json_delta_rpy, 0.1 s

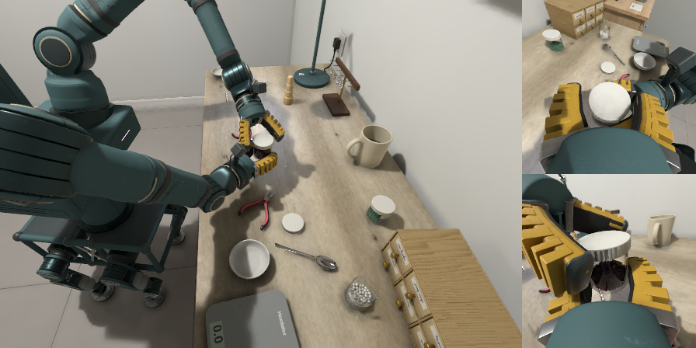R 621 21 88, 59 81 -4, 81 -59 0, 47. L 621 18 132, 44 -76 -47, -87 -50 0, 66. Camera 664 -483 565, -6 67 -74, 99 10 1

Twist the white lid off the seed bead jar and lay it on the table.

{"right": {"grip": 0.42}, "left": {"position": {"x": -0.1, "y": -0.2, "z": 0.5}, "rotation": {"roll": 1.2, "pitch": 1.0, "yaw": 0.0}, "grip": 0.74}}
